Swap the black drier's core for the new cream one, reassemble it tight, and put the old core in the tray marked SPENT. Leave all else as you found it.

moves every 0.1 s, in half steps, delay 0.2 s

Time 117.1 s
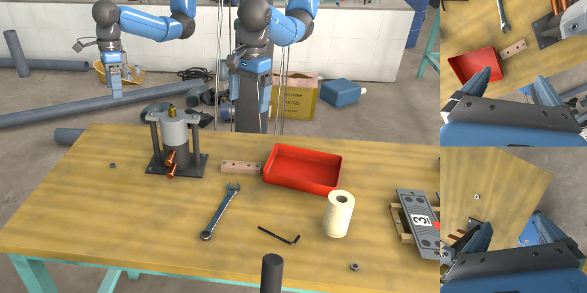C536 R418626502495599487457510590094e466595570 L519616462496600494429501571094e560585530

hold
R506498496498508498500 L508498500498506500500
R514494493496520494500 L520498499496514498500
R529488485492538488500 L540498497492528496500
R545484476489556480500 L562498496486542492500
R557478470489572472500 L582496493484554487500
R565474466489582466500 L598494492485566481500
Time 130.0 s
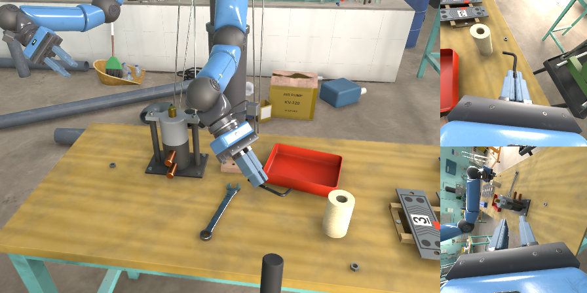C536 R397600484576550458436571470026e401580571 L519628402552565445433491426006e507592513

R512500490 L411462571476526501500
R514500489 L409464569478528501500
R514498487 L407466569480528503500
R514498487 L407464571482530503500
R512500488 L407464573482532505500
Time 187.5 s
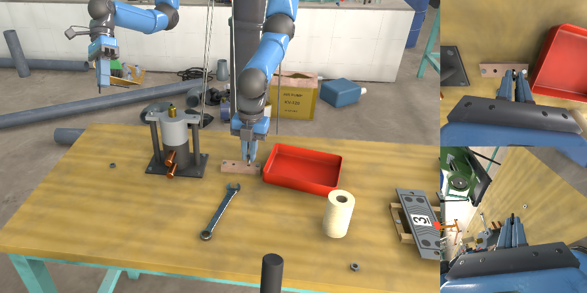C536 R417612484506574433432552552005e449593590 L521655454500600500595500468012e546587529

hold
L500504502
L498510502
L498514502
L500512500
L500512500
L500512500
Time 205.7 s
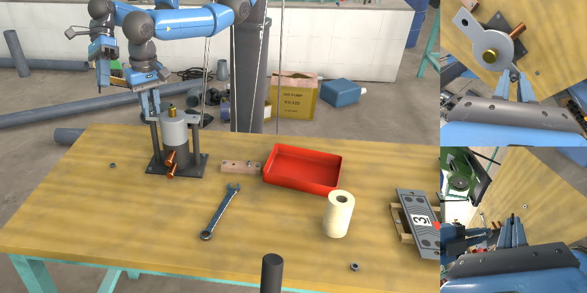C536 R417612484506574433432552552005e449593590 L453623463500600500407500464020e510567519

L500498502500604500480
L500500502500580500500
L502500500500550500500
L502500500500508500500
L500500500500470500500
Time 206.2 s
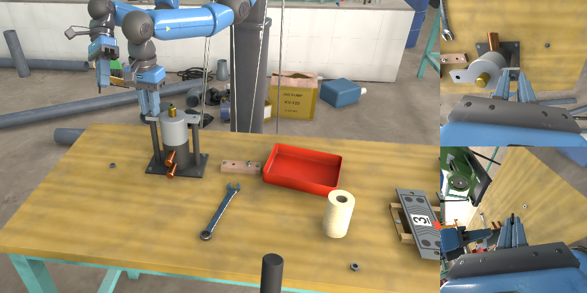C536 R417612484506574433432552552005e449593590 L453623463501600500410500543017e510567519

L500500502500432500500
L500500500500404500500
L500500500500394500500
L500500500498392500500
L500500500498392500500
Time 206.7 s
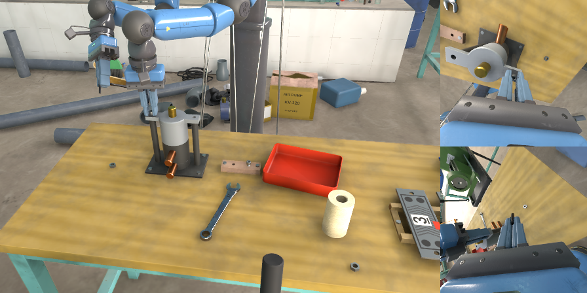C536 R417612484506574433432552552005e449593590 L453623463500600500402500478012e510567519

L500500500500392500500
L500500502500392500500
L500500502500392500500
L500500502500392500500
L500500502500392500500
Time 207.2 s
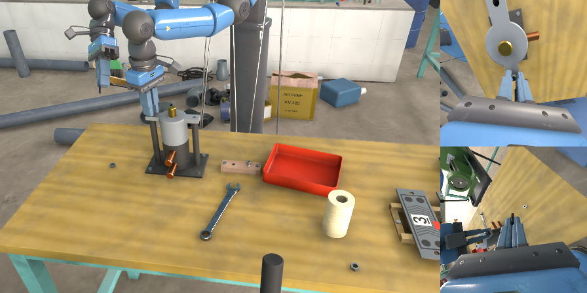C536 R417612484506574433432552552005e449593590 L453623463500600500478500402012e510567519

L500500502500392500500
L500498502500392500500
L500498502500392500500
L500498502500392500500
L500498502500392500500
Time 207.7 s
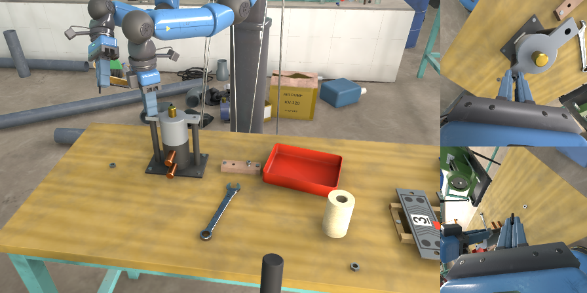C536 R417612484506574434432552552005e449593590 L453623463500600500564500424012e510567519

L500498502500392500500
L500498502500392500500
L500498502500392500500
L500498502500392500500
L500498502500392500500
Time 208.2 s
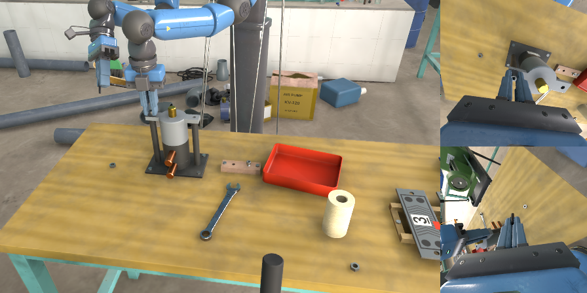C536 R417612484506574433432552552005e449593590 L453623463500600500597500525012e510567519

L500498502500392500500
L500498502500392500500
L500498502500392500500
L500498502500392500500
L500498502500392500500
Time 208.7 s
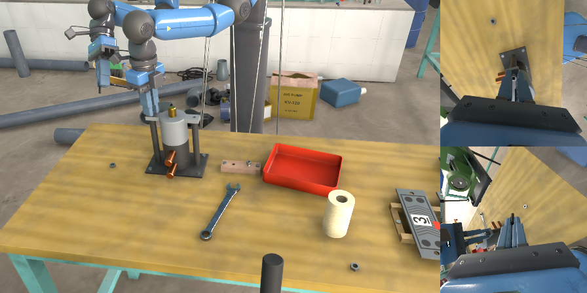C536 R417612484506574433432552552005e449593590 L453623463500600500538500592012e511567519

L500498502500398500510
L500498502500420500508
L500498502500446500500
L500498502500472500500
hold
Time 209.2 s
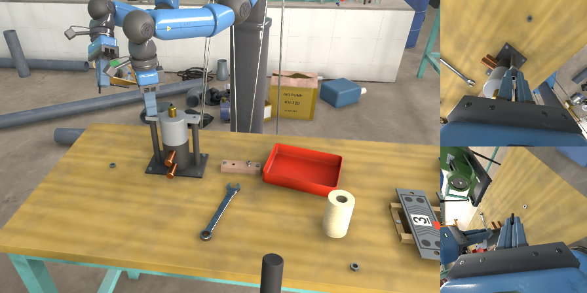C536 R417612484506574433432552552005e449593590 L453622464500600500457500590020e511567519

hold
hold
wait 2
L500500500500518500500
L500500500500542500500
L500500500500570500500
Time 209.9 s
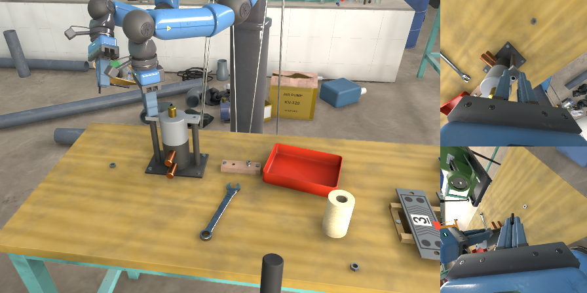C536 R417612484506574433432552552005e449593590 L453622464500600500457500590020e511567519

L502500500500594500500
L502500500500606500500
L500500500500608500500
L500500500500608500500
L500500500500608500500
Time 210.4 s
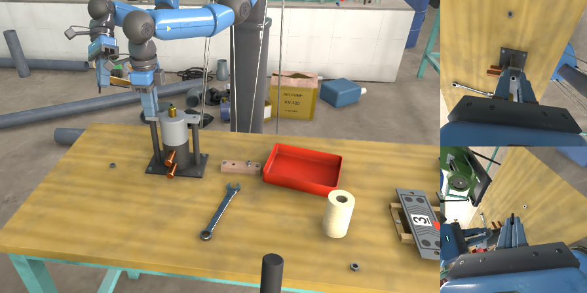C536 R417612484506574433432552552005e449593590 L453623463500600500544500590020e511567519

L500500500500608500500
L500498500500608500500
L500498500500608500500
L500500500500608500500
L500500500500608500500
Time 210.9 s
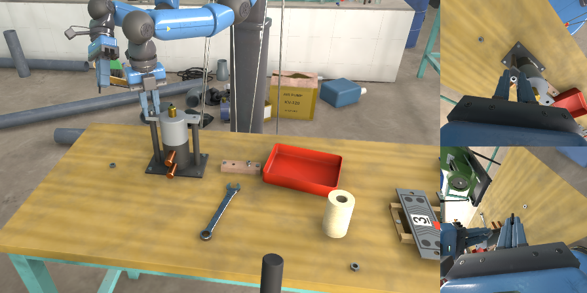C536 R417612484506574433432552552005e449593590 L453623463500600500598500520020e510567519

L502500502500608500500
L502500502500608500500
L500500500500608500500
L500500500500608500500
L500500500500608500500
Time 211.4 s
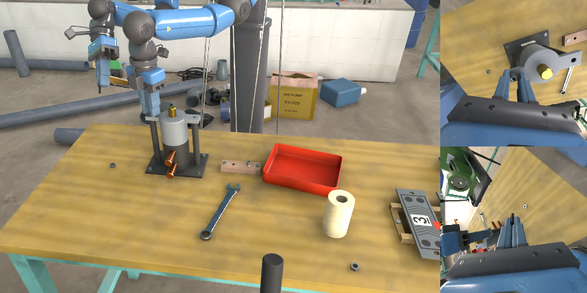C536 R417612484506574433432552552005e449593590 L453623464500600500568500426020e511567519

L500500500500608500500
L500498500500608500500
L500500502500608500500
L500500500500608500500
L500500500500608500500
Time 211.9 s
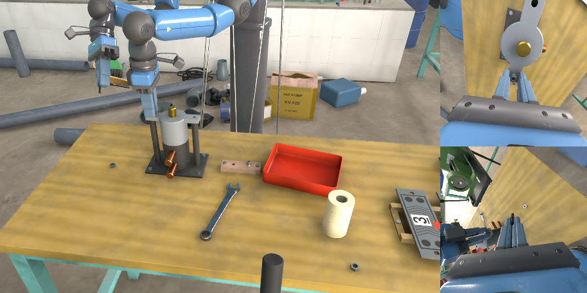C536 R417612484506574433432552552005e449593590 L453623463500600500472500404020e511567519

L502498500500608500500
L502500502500608500500
L500500500500608500500
L500500500500608500500
L500500500500602500480
